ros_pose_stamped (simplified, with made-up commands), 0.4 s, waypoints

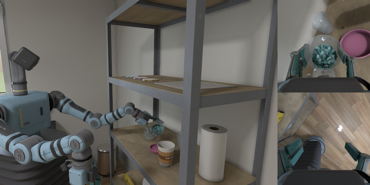R 552 -212 48, 0 0 -100, 0 -100 0, 120. L 673 398 108, 72 34 -61, -17 -76 -63, 84. Camera 894 -649 525, -31 93 -17, 95 32 0
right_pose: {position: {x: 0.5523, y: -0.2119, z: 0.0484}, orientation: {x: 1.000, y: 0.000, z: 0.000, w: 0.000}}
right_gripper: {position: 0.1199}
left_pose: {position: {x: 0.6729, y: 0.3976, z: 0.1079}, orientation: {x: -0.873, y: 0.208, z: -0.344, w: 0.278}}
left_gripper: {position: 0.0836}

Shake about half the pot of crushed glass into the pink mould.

right_pose: {position: {x: 0.5521, y: -0.2120, z: 0.0485}, orientation: {x: 1.000, y: 0.000, z: 0.000, w: 0.000}}
left_pose: {position: {x: 0.6897, y: 0.3886, z: 0.0862}, orientation: {x: -0.846, y: 0.283, z: -0.340, w: 0.299}}
left_gripper: {position: 0.0800}
